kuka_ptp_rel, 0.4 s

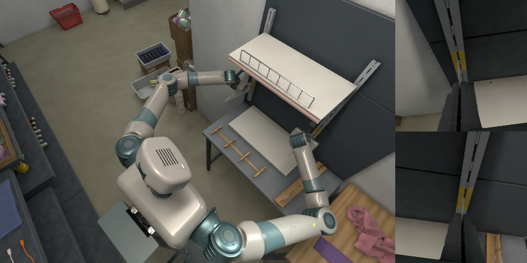R joints 63 35 -65 92 27 -73 -120, 840 -250 292, 74 -10 -67, -13 -99 0, 2. L joints 82 33 -89 72 58 -53 -137, 896 242 291, 64 -6 -77, -10 -99 0, 2. Torso joints 842. Base. Camera 15 -234 1343, 35 38 -86, 69 -72 -4

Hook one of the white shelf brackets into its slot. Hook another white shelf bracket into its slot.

R: PTP_REL {A1 0.73, A2 -0.62, A3 0.07, A4 -2.57, A5 0.67, A6 1.32, A7 -1.31}
R: GRIP(0.0)
L: PTP_REL {A1 0.21, A2 -1.60, A3 0.30, A4 -3.32, A5 1.27, A6 0.51, A7 -2.12}
L: GRIP(0.0)
